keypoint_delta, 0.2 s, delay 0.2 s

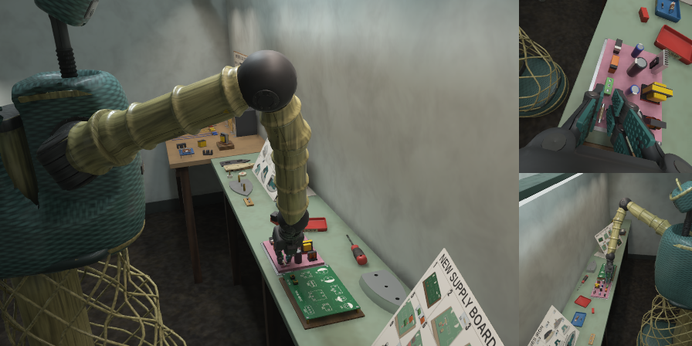R 25 729 1264, -13 81 57, 97 0 23, 16. Camera 778, -2 34 94, 100 7 0

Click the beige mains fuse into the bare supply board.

R500503499500499501500499501
